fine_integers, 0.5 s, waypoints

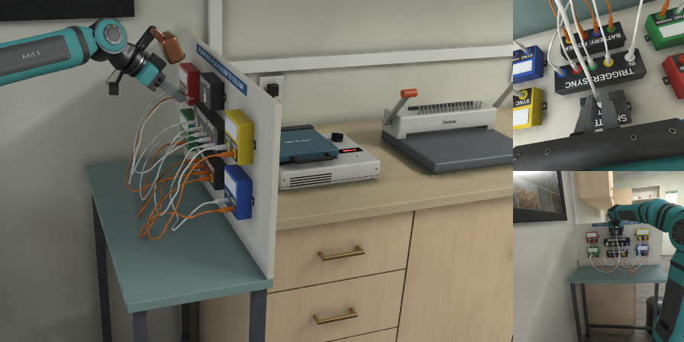R 650 -116 315, 66 -38 -65, 50 87 0, 11. Base. Camera -421 -1255 797, 71 58 -40, 65 -76 3
64980,-11629,31468,5896,22110,-2790,1064,0,0,0

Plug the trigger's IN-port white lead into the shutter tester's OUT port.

67353,-12798,31370,5898,22116,-2793,27,10,-7,-5
